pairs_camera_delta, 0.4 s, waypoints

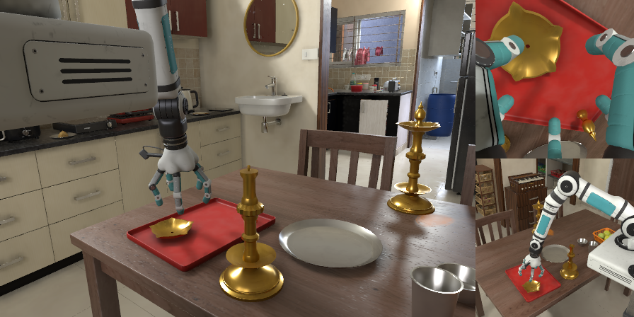R -148 101 920, 6 90 43, 94 -19 28, 113, tips 0 -64 146, 61 -20 146, 38 52 146, -38 52 147, -61 -20 146. Base. Camera 430, -3 -97 -25

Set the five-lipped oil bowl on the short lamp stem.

position x=-34 y=+56 z=-2 rotation rx=-11.6 ry=-9.1 rz=-1.4 grip=+1 thumb thumb_x=+0 thumb_y=+0 thumb_z=+0 index index_x=-1 index_y=+0 index_z=+0 middle middle_x=+1 middle_y=+0 middle_z=+0 ring ring_x=+0 ring_y=+0 ring_z=+0 little little_x=+0 little_y=+0 little_z=+0
